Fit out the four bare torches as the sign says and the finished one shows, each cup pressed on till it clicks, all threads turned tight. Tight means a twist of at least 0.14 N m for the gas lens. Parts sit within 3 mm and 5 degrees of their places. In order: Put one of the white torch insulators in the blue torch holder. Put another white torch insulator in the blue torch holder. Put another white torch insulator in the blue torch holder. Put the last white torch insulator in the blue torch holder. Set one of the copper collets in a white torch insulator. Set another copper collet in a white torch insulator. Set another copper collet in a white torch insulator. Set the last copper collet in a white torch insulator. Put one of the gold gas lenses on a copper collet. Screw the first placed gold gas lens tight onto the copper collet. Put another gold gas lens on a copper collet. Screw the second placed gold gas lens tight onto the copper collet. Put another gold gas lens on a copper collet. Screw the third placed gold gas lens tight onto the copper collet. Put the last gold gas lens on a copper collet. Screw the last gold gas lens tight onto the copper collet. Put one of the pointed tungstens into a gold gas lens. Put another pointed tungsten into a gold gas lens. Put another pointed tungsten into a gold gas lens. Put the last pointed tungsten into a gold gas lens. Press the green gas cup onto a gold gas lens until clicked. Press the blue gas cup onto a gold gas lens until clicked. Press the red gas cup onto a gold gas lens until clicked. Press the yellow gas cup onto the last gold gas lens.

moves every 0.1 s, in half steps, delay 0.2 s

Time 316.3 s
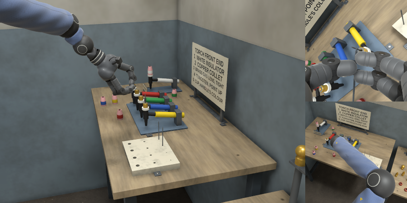C522 R478599543567570525470556423000t500490658i515508659m485508660e386500426

R499480540480474452500e513524511
R503482538480478452500e514524521
R501484540478482452500e518532524
R500486542478484452500e520536528
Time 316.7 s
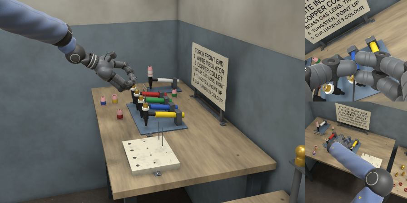C522 R479594553583546531508546412000t500490658i515508659m485508660e387502430

R502490544476486450500e522544528
R502494546474488450500e523550534
R502502544474490450500e516536550
R503512534478494454500m500498498e509526557
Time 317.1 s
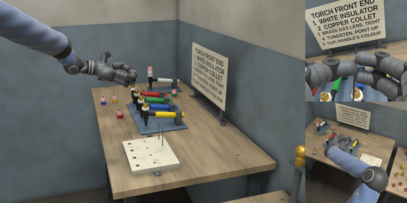C522 R480591562592521534530522407000t500490658i515508659m485508660e391510436

R500518524481496460500e500514566
R499514512488498475500
hold
hold
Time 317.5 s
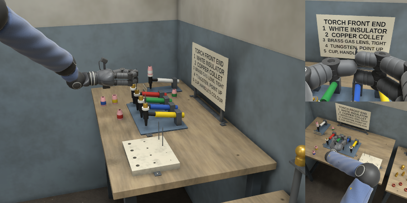C522 R481594567594501535535501406000t500490658i515508659m485508659e392513445

R498498500
hold
hold
R498498504
R498498504
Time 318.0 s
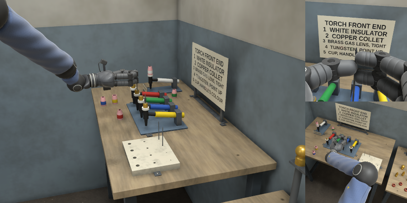C522 R481594567593500536536500407000t500490658i515508659m485508659e391512448

hold
hold
R506504503
R512512505
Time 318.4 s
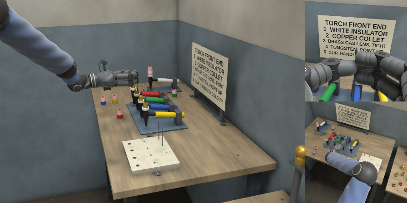C522 R481594567593500536536500407000t500490658i515508659m485508659e391512448

R511518507
R509518507
R504518504
R498516502
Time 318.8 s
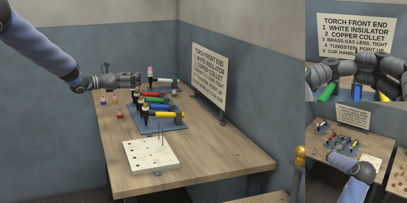C522 R484597568593500536536500407000t500490658i515508659m485508659e392513450

R496516500
R498518500
R498522502
R496526502
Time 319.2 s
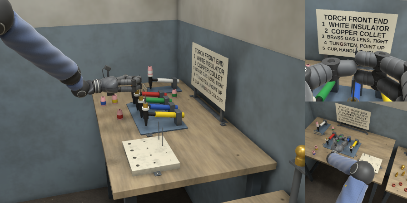C522 R484602568593500536536500407000t500490658i515508659m485508659e392516453

R496528502
R496528502
R496528502
R498524500
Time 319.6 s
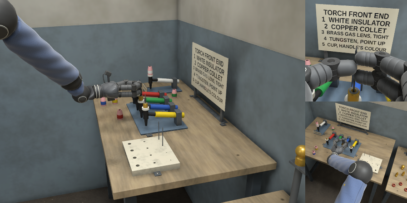C522 R484608568593500536536500407000t500490658i515507659m485508659e393519456

R498512500
hold
R496496502
hold
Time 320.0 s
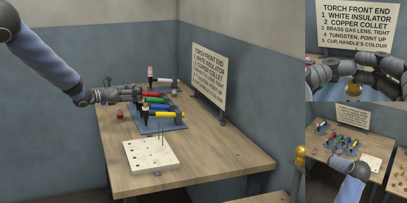C522 R484612568593500536536500407000t500490658i515507659m485508659e393521457

Rm500498499
Rt500501500i500499500m500499500
Rt500499500i500501500m500501500
Rt500497500i500503500m500502500
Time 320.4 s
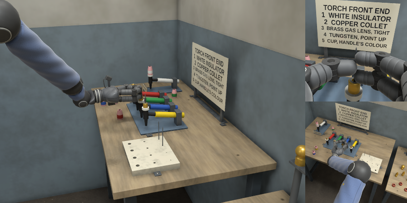C522 R484612568593500536536500407000t500490658i515507659m485508659e393521457

Rt500496500i500504500m500504500
Rt500492500i500509500m500508500
Rt500491500i500511500m500510500
hold
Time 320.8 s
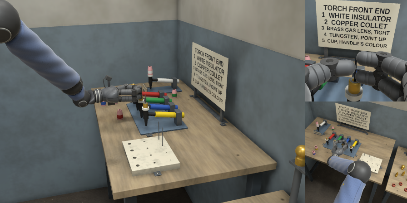C522 R484612568593500536536500407001t500487658i515510659m485511659e393521457

Ri500505501m500505501
hold
hold
Rm500501500
hold
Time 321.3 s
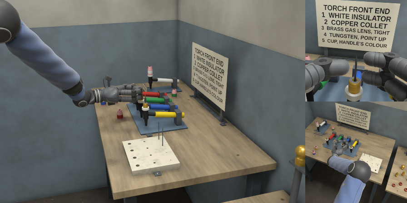C522 R484612568593500536536500407019t500478658i515520660m485520660e393521457

hold
hold
hold
R498496500
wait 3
R480496494
R463496489
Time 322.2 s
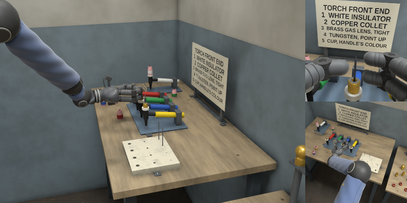C522 R484612568593500536536500407019t500478658i515520660m485520660e393521457

R453496484
R455496486502500502500
R469486491504502520500e518520435
R482474496509502539500
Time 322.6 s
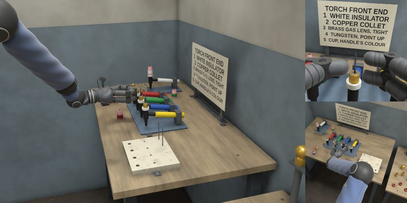C522 R476612565593500536536500407019t500478658i515520660m485520660e394520452

R488464495512504549500
R486464497512506551500
R484464499512510551500
R482466498510512549500
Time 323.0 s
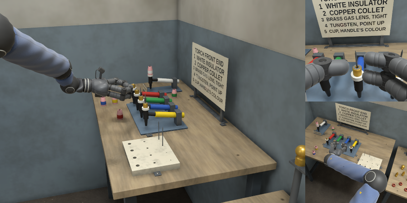C522 R473607564590528534530519406019t500478658i515520660m485520660e399528432

R482468496508514549500
R482468494508516549500e495484508
R482470494506518551500e490470519
R482470496504520549500e487466529
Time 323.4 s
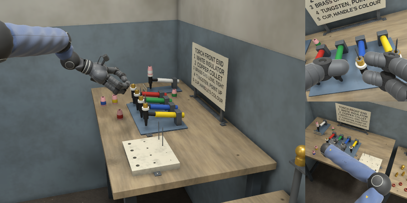C522 R470602563580552530514532406019t500478658i515520660m485520660e399529430

R482470498504522549500e491476537
R482472496502524548500e490480543
R482474496500524548500e483466553
R480474496498524546500e474448566
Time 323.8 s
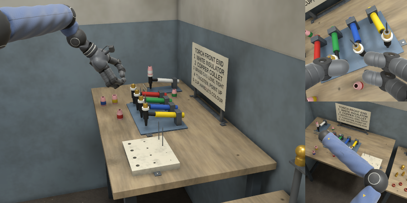C522 R465596561557579522484537408019t500478658i515520660m485520660e396521437

R482470496496526544500e465438575
R480472496494528544500e464448587
R480474496490530543500e461460603
R482478496490528543500e458470617
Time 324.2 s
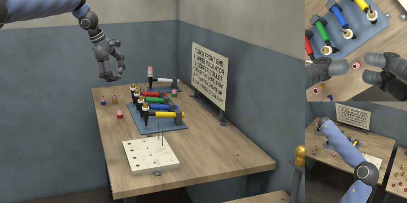C522 R461592559531594512456525414019t500478658i515520660m485520660e389509450

R484478497489526539500e455482625
R484480497489524533500e452492632
R486484499492516521500e463500601
R492492501495506508500
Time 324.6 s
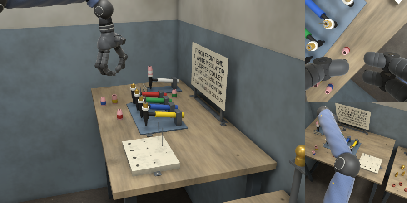C522 R458588558506600503437506423019t500478658i515520660m485520660e383504467

hold
hold
hold
hold
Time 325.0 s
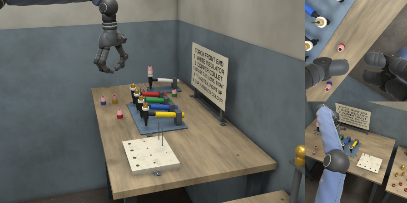C522 R457587558500600500433500426019t500478658i515520660m485520660e378503479

hold
R494500501
hold
hold
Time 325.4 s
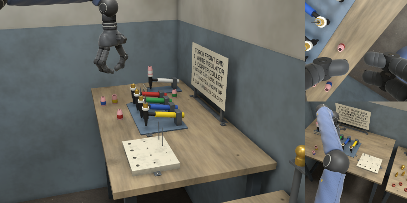C522 R456587558500600500433500426019t500478658i515520660m485520660e378503479

hold
Rt500500501
Rt500494506i500506505m500506505
Rt500477517i500525516m500524516
Rt500453520i500550520m500550520
Rt500439512i500559513m500559513
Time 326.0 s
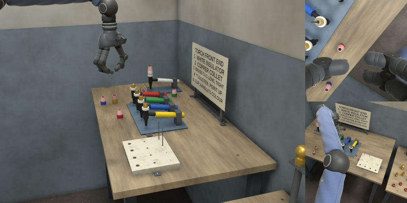C522 R456587558500600500433500426025t500476662i515523663m485523663e378503479

Rt500455504i500542504m500543504
Rt500473497i500524497m500523498
Rt500489497i500511497m500511497
Rm500506498
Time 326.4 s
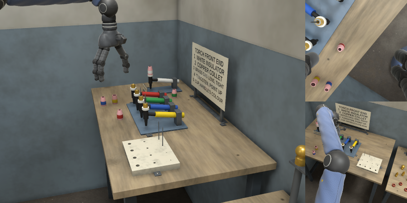C522 R456587558500600500433500426138t500419679i515579681m485580680e378503479

R496498500500502500500t500501499i500499499m500500499
R493504489500510500500t500511500i500489500m500489500e505502490
R488514473500518500500t500514500i500488500m500488500e509492463
R479518446500532500500t500512500i500489500m500489500e512476425
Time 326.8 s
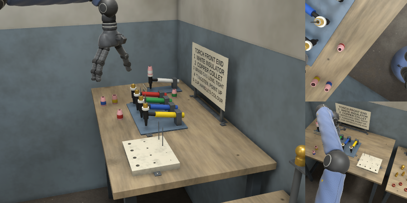C522 R456587558500600500433500426152t500409676i515589678m485589678e378503479

R468522423500546500500t500508500i500489500m500489500e511464397
R464522409502554500500t500506500i500489500m500489500e506460384
R462522404502558500500t500505500i500489500m500489500e510478380
R460520402502560500500t500506500i500489500m500489500e520502379
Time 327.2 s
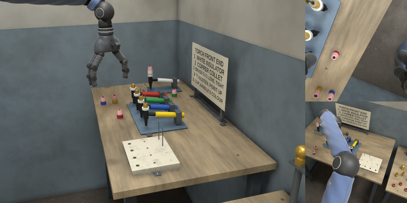C522 R452592545500600500415500447125t500425677i515572678m485572678e380494456

R462520402500560502500t500507500i500489500m500489500e520514381
R462518402500558502500t500508500i500489500m500489500e505502392
R462518402500558502500t500509500i500489500m500489500e497498397
R460516402500560502500t500509500i500488500m500489500e499510396
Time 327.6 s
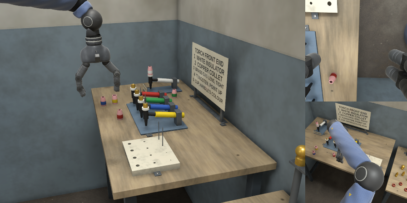C522 R444597524501600501401501489104t500432677i515559678m485559678e381493429

R460518402500560502500t500509500i500488500m500488500e501522392
R462518402500558502500t500509500i500488500m500488500e499528394
R464518403500558504500t500509500i500488500m500488500e495530395
R462516402500558504500t500509500i500488500m500488500e484518402
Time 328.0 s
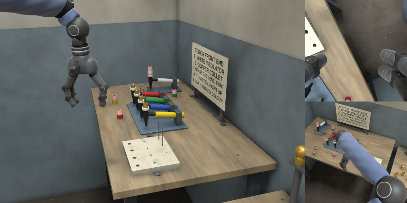C522 R436602502501600501405500532081t500443677i515545678m485546678e380495404

R462516402500558502500t500511500i500487500m500487500e472500409
R460516404500558502500t500512500i500487500m500487500e470506409
R460518402500560502500t500512500i500487500m500487500e474526403
R462522402500560502500t500513500i500488500m500488500e476538402
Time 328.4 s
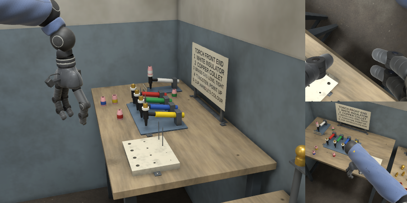C522 R429605484500600502424499565059t500452677i515533678m485534678e376497388

R464522403500558504500t500513500i500494500m500494500e472540405
R464522407498546504500t500513500i500495500m500495500e469538411
R465522415498532502500t500513500e469536419
R473520435498518500500t500502499i500497499m500496499e475530438
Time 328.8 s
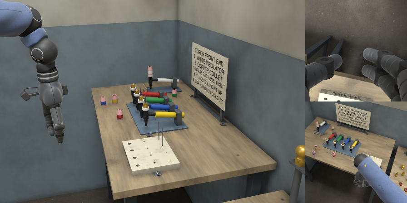C522 R420611460500600503463497593028t500470677i515519679m485520679e367505362

R482520458t500503499i500499499m500499499e485524461
R490512479t500503500
Rt500505500i500501500m500501500
hold
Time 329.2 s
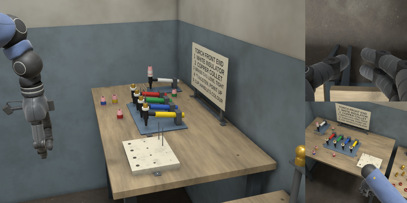C522 R415616447500600503474497597018t500477676i515517678m485517678e363509352

hold
hold
R498498502
hold
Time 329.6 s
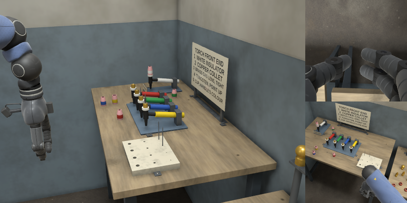C522 R415616447500600502474498597014t500481676i515517678m485518678e363509352

R500496502
hold
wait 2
B501500500
B505501500
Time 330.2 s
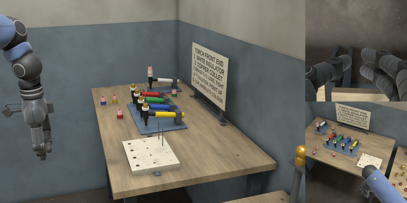C522 R415616447500600502474498597014t500481676i515517678m485518678e363509352

B510503500
B517505500
B523507500
B529508500
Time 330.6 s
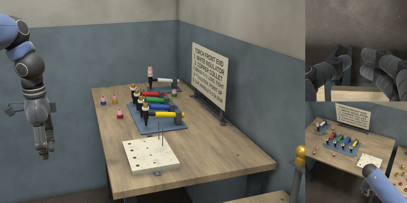C522 R418616448500600502474498597014t500481676i515517678m485518678e365509354

B535510500
B540511500
B544513500
B548514500
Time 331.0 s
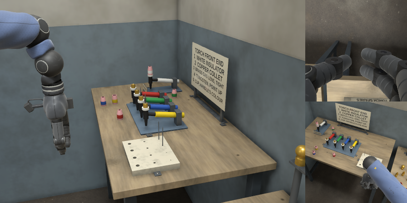C522 R430616456500600502474498597014t500481676i515517678m485518678e376509360

B551515500
B554515500
B556516500
B557516500
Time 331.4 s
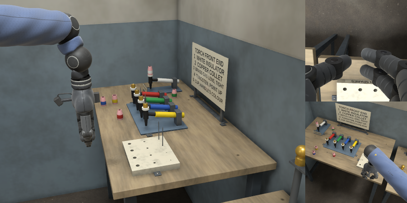C522 R451616469500600502474498597014t500481676i515517678m485518678e398509374

B557517500
B557517500
B557516500
B555515500
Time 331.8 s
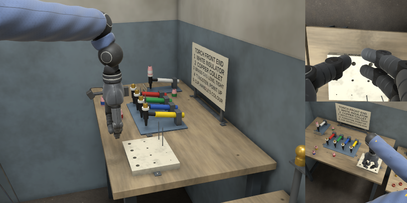C522 R470616480500600502474498597014t500481676i515517678m485518678e415509384

R498498500 B552515500
B549514501
B545513501
B541512500
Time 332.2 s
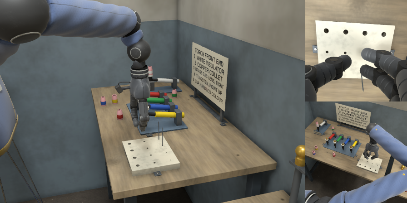C522 R493616494500600502474498597014t500481676i515517678m485518678e440509399

B536510500
B531509500
B525507500
B519505500
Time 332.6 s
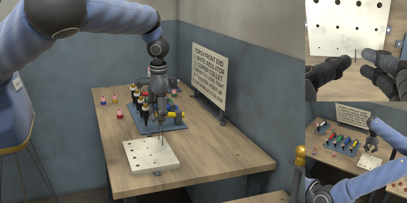C522 R506616502500600502474498597014t500481676i515517678m485518678e451509406

B512503500
B506502500
hold
hold
